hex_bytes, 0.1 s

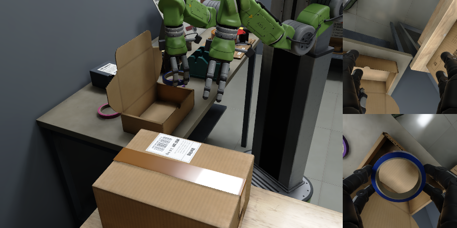R -7 504 1004, 0 100 -1, 27 -1 -96, 79, tips 19 -50 147, 18 45 147, -18 46 147, -18 -51 147. L 100 463 838, -22 97 -14, -12 -17 -98, 126, tips 18 74 147, 18 -74 147, -18 -74 147, -18 74 147. Base. Camera 665, -3 55 84, 100 5 0

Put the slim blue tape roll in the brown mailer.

8008008008008008007F87F67F080B80082180C80081680C8007D780D80080080080080080000080080080080080080080080080080080080082B78F82C
